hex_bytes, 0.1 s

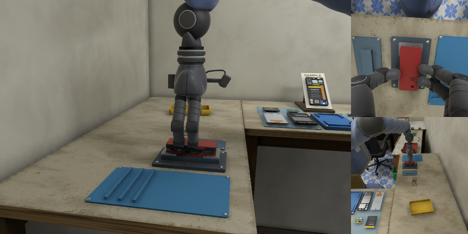R 34 205 636, 0 100 1, -20 1 -98, 39, tips 0 -32 159, 15 30 160, -15 30 160. Camera 251, 0 23 97, 100 -1 0

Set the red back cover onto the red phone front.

7FF803815800800800D69800800800800800800800800800
